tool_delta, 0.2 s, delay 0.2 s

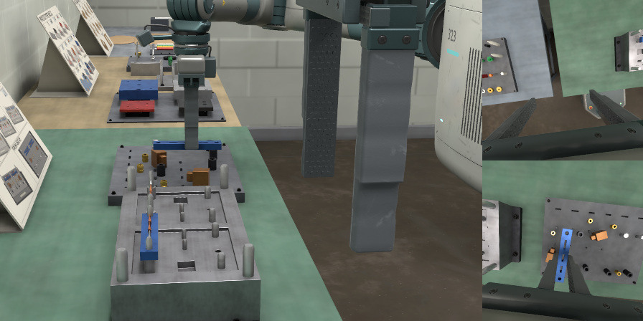R -89 352 1272, 0 100 0, -7 0 100, 21. L 70 157 445, 0 100 0, -12 0 99, 128. Base. Camera 435, 0 29 96, 100 -1 0

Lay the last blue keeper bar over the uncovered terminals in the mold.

R514442463500500536479 L500499500 B500500500
